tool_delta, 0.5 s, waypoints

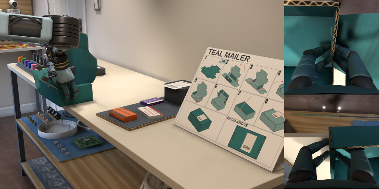R -305 422 1416, 12 98 16, -58 -6 81, 7, tips 18 -11 128, 19 12 128, -19 12 128, -19 -11 128. L -401 437 1619, 1 100 1, -59 0 81, 0, tips 18 6 131, 19 -7 130, -19 -5 128, -19 8 130. Base. Camera 1275, 0 28 96, 100 1 0

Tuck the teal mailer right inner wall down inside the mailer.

R499500500500500500493t501508497i500482491m500485493r500516492 L499502502500502499501t500500499i500500500m500501500r500499499 B500500500
